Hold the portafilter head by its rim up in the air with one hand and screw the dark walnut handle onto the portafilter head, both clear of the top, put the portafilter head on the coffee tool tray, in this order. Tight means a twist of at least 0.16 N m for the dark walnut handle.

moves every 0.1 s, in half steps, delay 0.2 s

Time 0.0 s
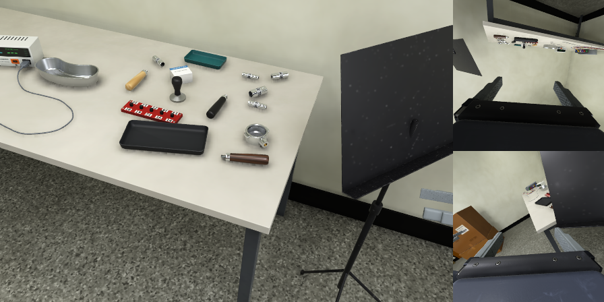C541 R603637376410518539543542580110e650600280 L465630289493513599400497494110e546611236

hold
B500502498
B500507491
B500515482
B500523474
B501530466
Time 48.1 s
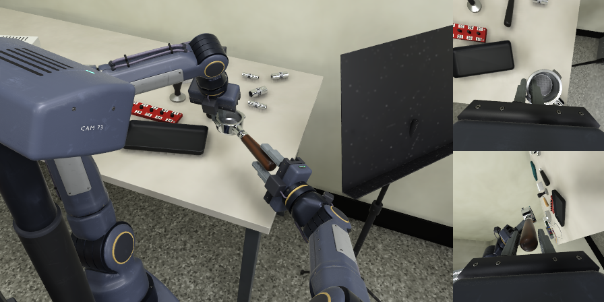C541 R526642414451500587470594483040e538605295 L502644448512593535595500469009e423599399

hold
R499500498522500460500
R499500498543500420500
R499498498551500410500
R499498498554500406500
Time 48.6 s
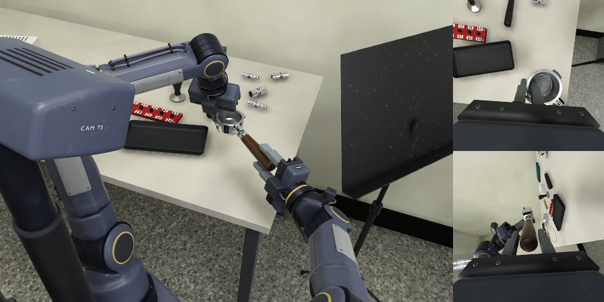C541 R526642414451500587499600499040e538605295 L502644448512593535595500469009e423599399

R499500498553500404500
R498498496554500406500e495496503
R498498496554500406500
R497498499552500407500
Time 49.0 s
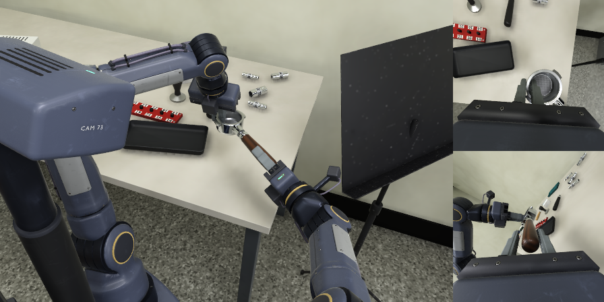C541 R526642414451500587569561539040e537605295 L502644448512593535595500469009e423599399

R499498498552500407500
R499498498553500404500
R499500498552500407500
R499498498554500406500
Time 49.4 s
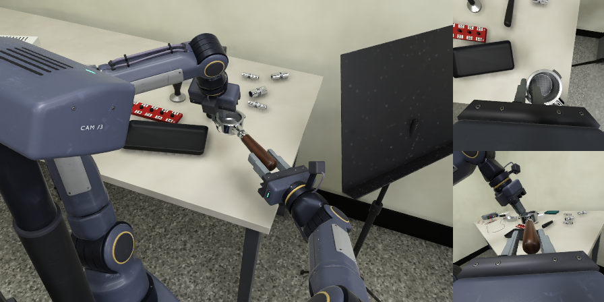C541 R526642414451500587587495548040e537605295 L502644448512593535595500469009e423599399

R499498498552500407500
R499498498552500407500
R499500498552500407500
R499500498552500407500
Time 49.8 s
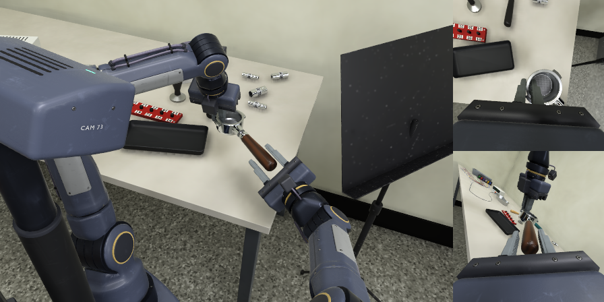C541 R526642414452500588556423531040e538605295 L502644448512593535595499469009e423599399

R499498498553500404500
R499498498553500404500
R499498498553500404500
R498500496552500407500
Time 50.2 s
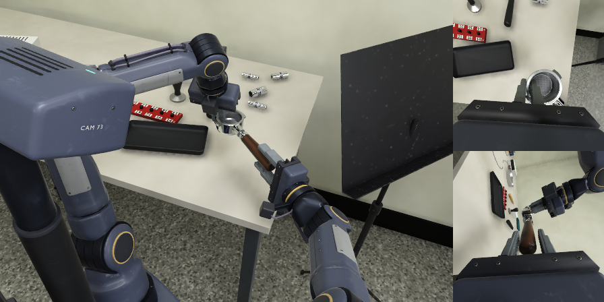C541 R526642414452500588481402489040e538605295 L502644448512593535595500469009e423599399

R498498496553500404500
R499498498552500407500
R499498498552500407500
R499500498552500407500
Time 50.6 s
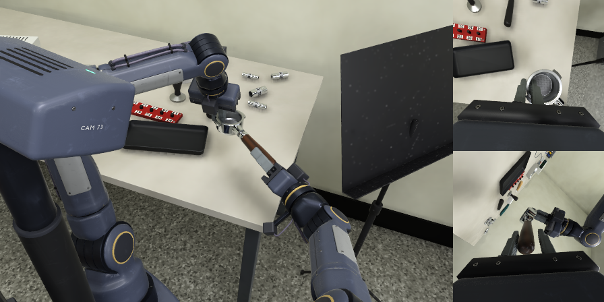C541 R526642414452500588429442461040e538605295 L502644448512593535595499469009e423599399

R497498499553500404500
R497498499553500404500
R499498498552500407500e496498502
R499500498549500411460
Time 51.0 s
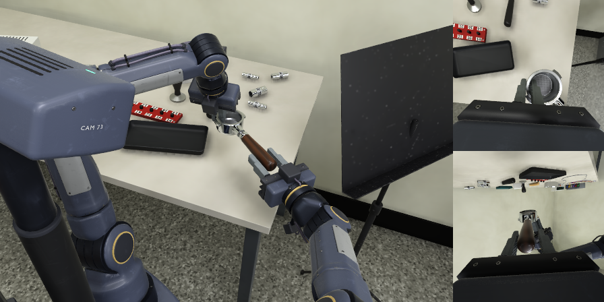C541 R526642414451500587417530454040e539606295 L502644448512593535595500469009e423599399

R498498496530500445500
R498498496512500479500
hold
R497500499496500509500
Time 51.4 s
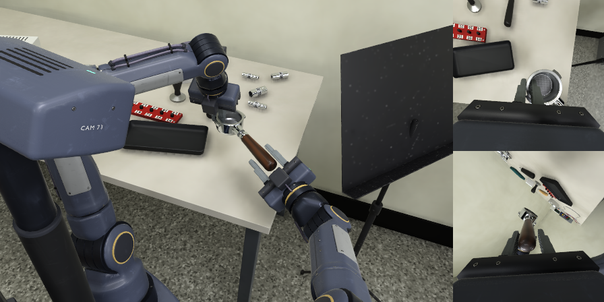C541 R526642414451500587433564462029e538605295 L502644448512593535595500469009e423599399

R497500499477500543500
R499498498458500577500
R499498498450500592500
R497498499448500593500
